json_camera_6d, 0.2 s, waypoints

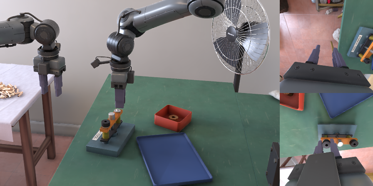R -67 32 1296, -2 91 42, -10 42 -90, 27. L -303 -7 1296, -3 91 42, 96 15 -26, 42. Base. Camera 702, 3 -91 -42
{"right": {"position": [-0.067, 0.032, 1.296], "rotation": [0.995, 0.063, -0.078, -0.097, 0.418, -0.903], "gripper": 0.027}, "left": {"position": [-0.303, -0.007, 1.296], "rotation": [0.294, -0.398, 0.869, 0.955, 0.148, -0.255], "gripper": 0.042}, "base": [0.000, 0.000, 0.000]}

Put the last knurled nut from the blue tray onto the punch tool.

{"right": {"position": [-0.078, 0.036, 1.306], "rotation": [0.997, -0.006, 0.072, 0.068, 0.423, -0.904], "gripper": 0.016}, "left": {"position": [-0.302, -0.007, 1.296], "rotation": [0.286, -0.401, 0.870, 0.958, 0.145, -0.249], "gripper": 0.042}, "base": [0.000, 0.000, 0.000]}
